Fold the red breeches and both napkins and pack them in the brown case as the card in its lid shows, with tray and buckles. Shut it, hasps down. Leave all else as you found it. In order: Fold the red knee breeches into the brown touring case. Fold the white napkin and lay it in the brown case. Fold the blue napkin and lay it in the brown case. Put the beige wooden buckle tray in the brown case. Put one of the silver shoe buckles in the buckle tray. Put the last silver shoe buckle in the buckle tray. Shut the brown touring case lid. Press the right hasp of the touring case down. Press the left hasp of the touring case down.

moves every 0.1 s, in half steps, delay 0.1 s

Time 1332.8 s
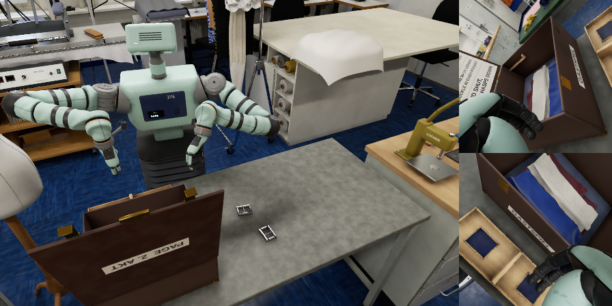C537 R387674465479579558526561426034t512516604i518563605m503563605e318614473 L462679467511599492557500582036t513485604i518436605m503436605e536664512

B502494444
B502493436
L498496504 B502492431
B502492428
B503492428
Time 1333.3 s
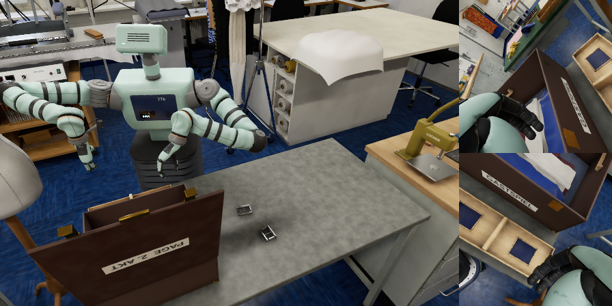C537 R362674473494579561508562422034t512516604i518563605m503563605e299614495 L436679458509599489575500566036t513485604i518436605m503436605e520664485

B503492431
B502492437
B502494446
B502495457
B501496469
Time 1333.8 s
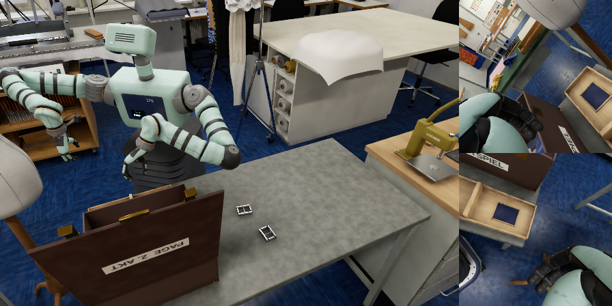C537 R340674487509579561489562422034t512516604i518563605m503563605e283614525 L408679455507599487589500546036t513485604i518436605m503436605e495664460

B500498483
hold
hold
hold
hold
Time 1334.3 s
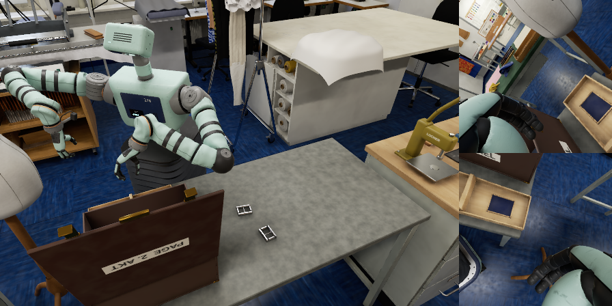C537 R336674490511579561485562423034t512516604i518563605m503563605e281614533 L403679455506599487591500542036t513485604i518436605m503436605e488664455

hold
hold
hold
hold
E501499
E516492
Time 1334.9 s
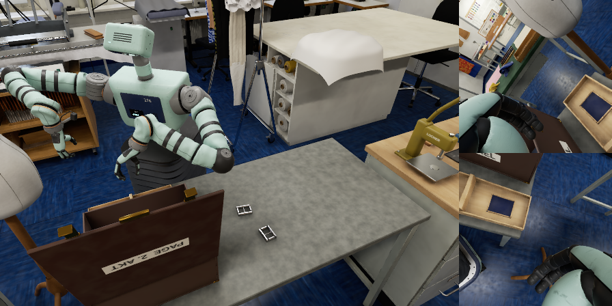C537 R336674490511579561486562423034t512516604i518563605m503563605e281614533 L403679455506599487590500543036t513485604i518436605m503436605e488664455

E544477
E576461
E597451
E598450
E579459
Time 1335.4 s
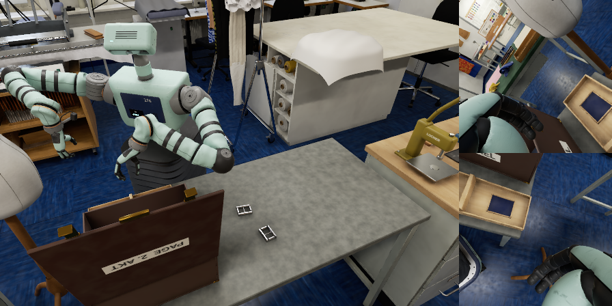C537 R336674490511579561486562423034t512516604i518563605m503563605e281614533 L403679455506599487590500543036t513485604i518436605m503436605e488664455

E548475
hold
hold
hold
hold
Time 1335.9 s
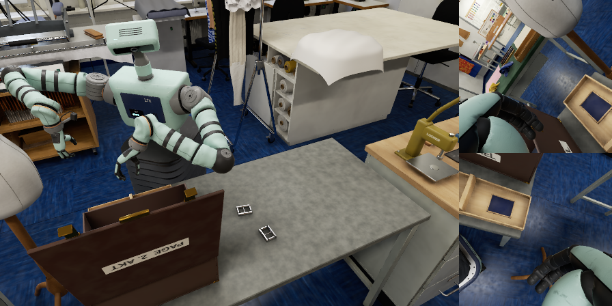C537 R336674490511579561486562423034t512516604i518563605m503563605e281614533 L403679455506599487590500543036t513485604i518436605m503436605e488664455

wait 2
Le502492498
Le513464494
Le520440491
Le520430491
Le515438494
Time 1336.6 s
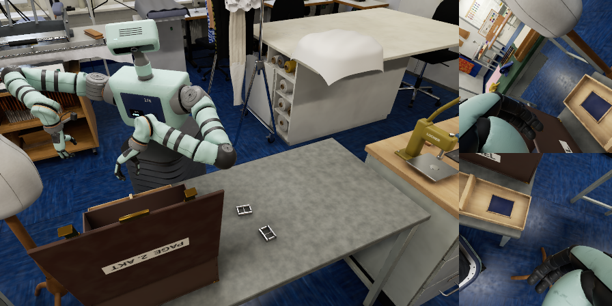C537 R336674490511579561486562423034t512516604i518563605m503563605e281614533 L403679455506599487590500543036t513485604i518436605m503436605e491656454

hold
hold
hold
L497506504
L493516509
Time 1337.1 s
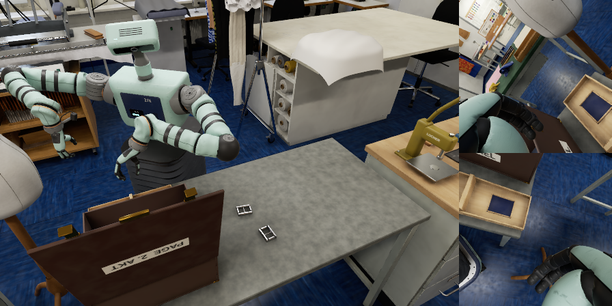C537 R336674490511579561486562423034t512516604i518563605m503563605e281614533 L403679455506599487590500543036t513485604i518436605m503436605e493648453

L488526512500502500500
L484534514
L481544515500502500500
L481552517500504500500
L483554518
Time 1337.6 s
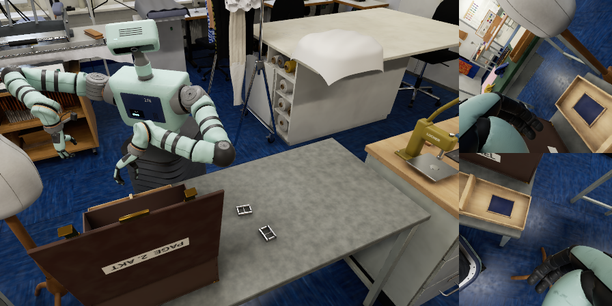C537 R336674490511579561486562423034t512516604i518563605m503563605e281614533 L399688457506599487591500541036t513485604i518436605m503436605e489655453

L485554518500504502500
L487554516
L490554515
L490556515
L492556513
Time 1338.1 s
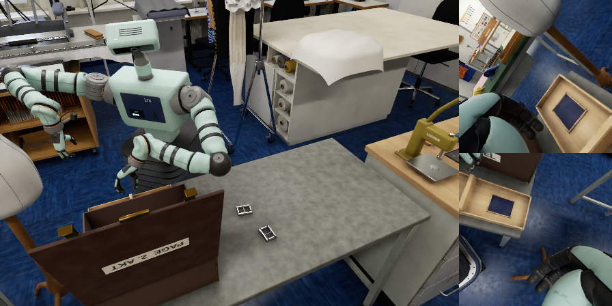C537 R336674490511579561486562422034t512516604i518563605m503563605e281614533 L395704461505599487592500539036t513485604i518436605m503436605e485669457

L494550511
L497544510
L499534506
L499522504
L499508504
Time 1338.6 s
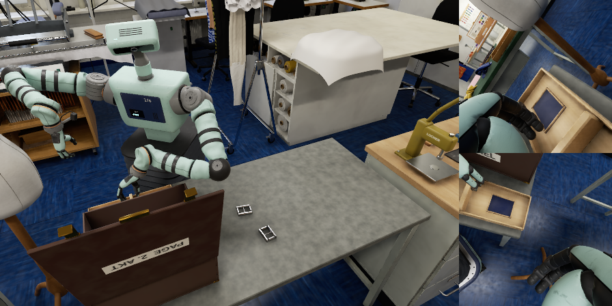C537 R336674490511579561486562423034t512516604i518563605m503563605e281614533 L393718464505599487592500539036t513485604i518436605m503436605e484679462

hold
L502498502
hold
L502500500t500498500i500503500m500503500
L500508500t500496500i500502500m500501500
L500518502t501484497i500510498m500505499
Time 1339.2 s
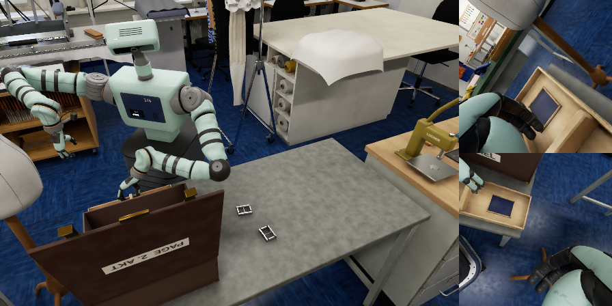C537 R336674490511579561486562423034t512516604i518563605m503563605e281614533 L393719464505599487592500539035t513484604i518437605m503437605e485680462

L502524502t500497500i500503500m500503500
L502524502t501489498i500508499m500505499
L500524502t499505501i500498501m500501500
L500522502500500498500
L500512502
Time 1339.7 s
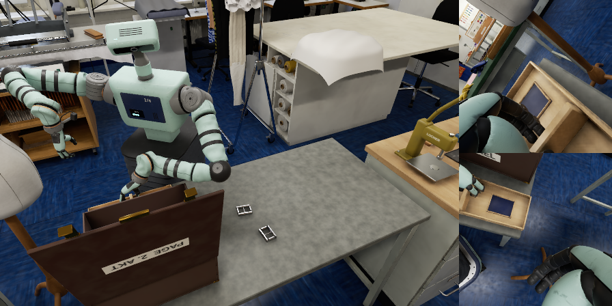C537 R336674490511579561486562423034t512516604i518563605m503563605e281614533 L392726464505599487592500539017t513474603i518445605m503442605e485683465

hold
hold
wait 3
L500498500
hold
hold
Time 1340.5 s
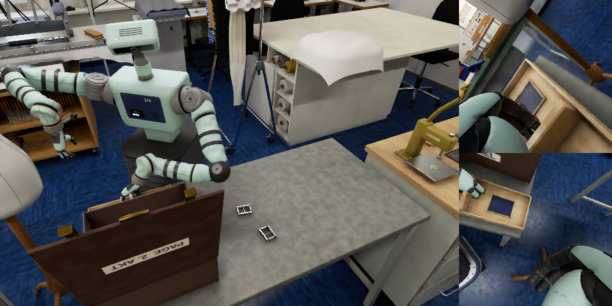C537 R336674490511579561486562423034t512516604i518563605m503563605e281614533 L392728464506599488592499539026t512480604i518442605m503442605e484684465

hold
Lt500496500i500505500m500504500
hold
Lt500496500i500505500m500504500
Lt500496500i500505500m500504500
Li500505500m500504500
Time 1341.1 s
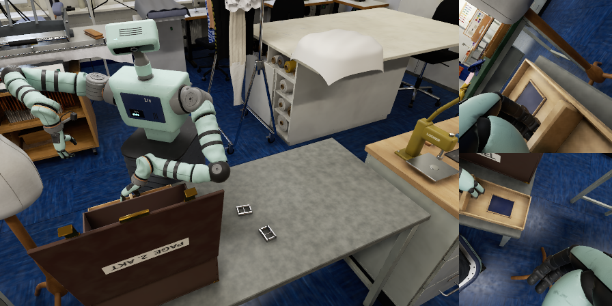C537 R336674490511579561486562423034t512516604i518563605m503563605e281614533 L392728464506599488592499539017t512476604i518447605m503446605e484684465

Lt500497500i500506500m500504500
Lt500497500i500506499m500504500
Lt500496500i500501499m500504500
Lt500501500m500504500
Lt500499500i500502500m500499500
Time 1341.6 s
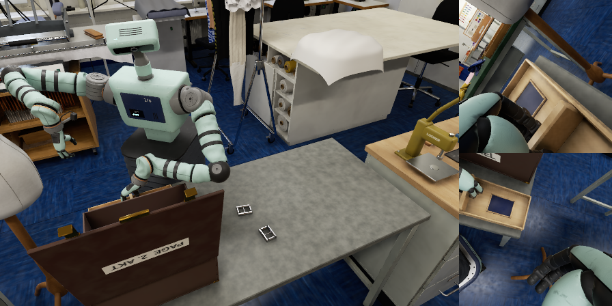C537 R336674490511579561486562423034t512516604i518563605m503563605e281614533 L392728464506599488592499539010t512473605i518451605m503451605e484684465

Lt502485495i499511497m500504498
Lt504471488i499519492m501508496
Lt505464480i498524487m501512494
Li500524486
Lt506465480i501525486m500512494
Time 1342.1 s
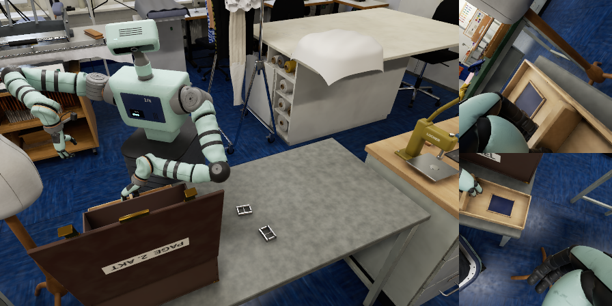C537 R336674490511579561486562423034t512516604i518563605m503563605e281614533 L392728464506599487592499539006t512471604i516453605m504452605e484684465

hold
hold
hold
L502488502
L502480502
L502470500500500502500
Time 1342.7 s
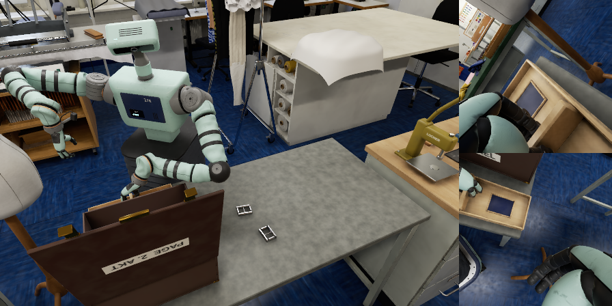C537 R336674490511579561486562423034t512516604i518563605m503563605e281614533 L392727464506599488592499539006t513471604i517453605m504452605e484684465

L502458500
L502450502
L504446503
L504444501
L502444498
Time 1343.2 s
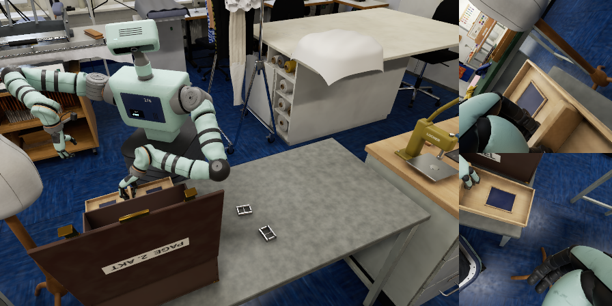C537 R336674490511579561486562423034t512516604i518563605m503563605e281614533 L393715464505599487592500539006t513471604i517453605m504452605e484679462

L504446499
L504446499
L505444497
L507444497
L507446497
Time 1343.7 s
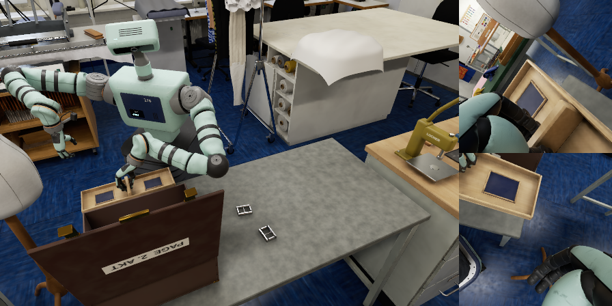C537 R336674490511579561486562423034t512516604i518563605m503563605e281614533 L394701463505599487592500539006t513471604i517453605m504452605e483670456

L507446493
L509448491
L514450490
L514454488
L512460488
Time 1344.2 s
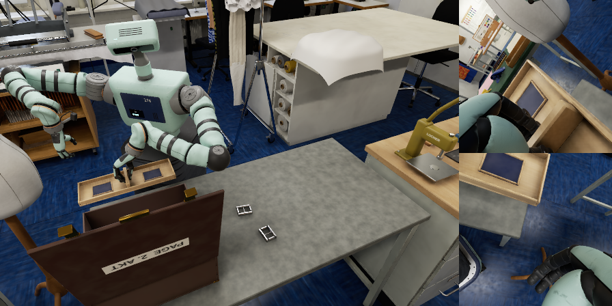C537 R336674490511579561486562423034t512516604i518563605m503563605e281614533 L396687460505599487592500539006t513471604i517453605m504452605e485658452

L509468491
L509478495
L505486497
L502494500
hold
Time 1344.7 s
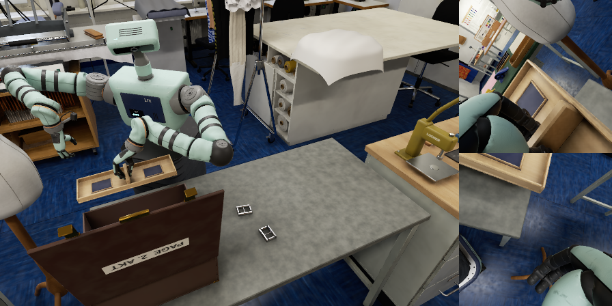C537 R336674490511579561486562423034t512516604i518563605m503563605e281614533 L398682458505599488592500539006t513471604i517453605m504452605e487652452

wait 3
L505496493
L511494483
L518494472498498502500t504466480
L524494461
L527494454
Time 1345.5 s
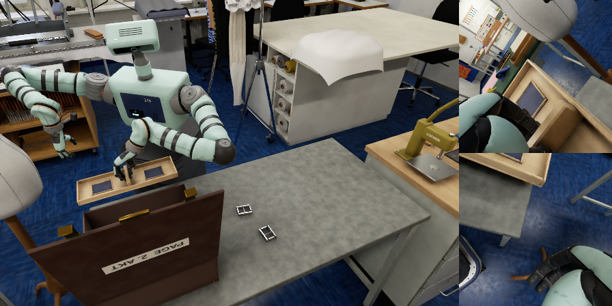C537 R336674490511579561486562423034t512516604i518563605m503563605e281614533 L400681454505599487592501539006t513471604i517453605m504452605e491652453

L528494448
L531494444
L531496444
L529494444
L529496446
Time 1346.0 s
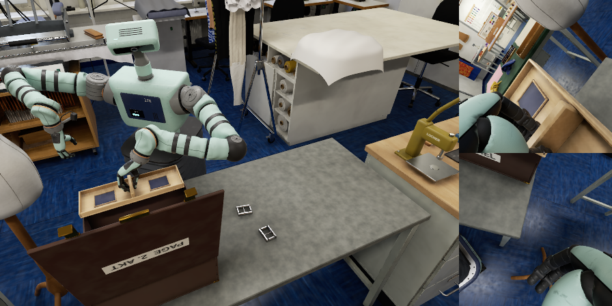C537 R336674490511579561486562423034t512516604i518563605m503563605e281614533 L408681439504599487592501540006t512471604i517453605m504452605e500651458

L529496446498498502500
L531496444
L531496444498500500500
L529496446
L527496443e496510499
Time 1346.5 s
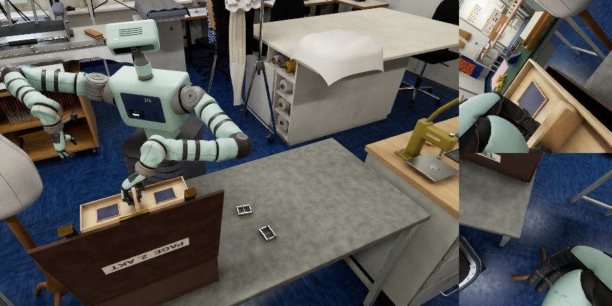C537 R337674490511579561486562423034t512516604i518563605m503563605e281614533 L416681423504599487592502540006t512471604i517453605m504452605e504651460

L529498444
L529500446
L527500445
L527500443
L527500443
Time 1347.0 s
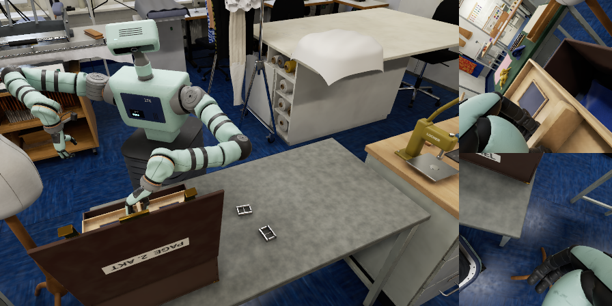C537 R337674490511579561486562423034t512516604i518563605m503563605e281614533 L424682406504599487592502540006t512471604i517453605m504452605e503653460

L527502445
L527504445
L527504445
L524506447
L521508453
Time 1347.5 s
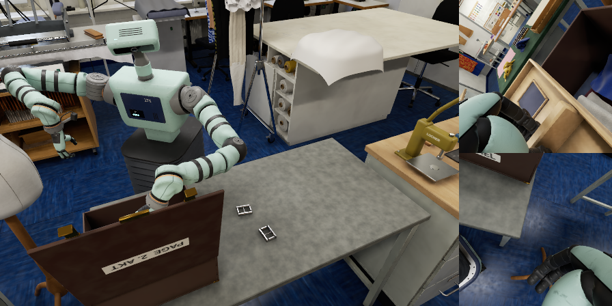C537 R337674490511579561486562423034t512516604i518563605m503563605e281614533 L431683390504599487592502540006t512471604i517453605m504452605e498654457

L518510460
L512508472
L509506483t505466481i498524487m501513493
L505500493
hold
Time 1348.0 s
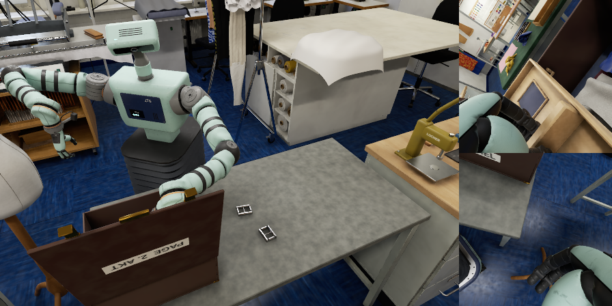C537 R337674490511579561486562423034t512516604i518563605m503563605e281614533 L436687379504599487592502540006t512471604i518453605m504452605e493655455

Lm497515492
hold
hold
hold
L500496502498498500500t506466481m496515491
L498496500
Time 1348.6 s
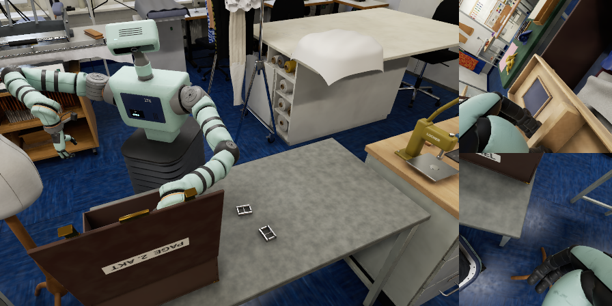C537 R337674490511579561486562423034t512516604i518563605m503563605e281614533 L436687379504599486592502540005t512471604i519454605m508452605e493655455

L498496500498498502500
L498494502498496502500m501513493
L500494500496494499500m502511494
L500496500496494499500
L498496500498496502500m499513493
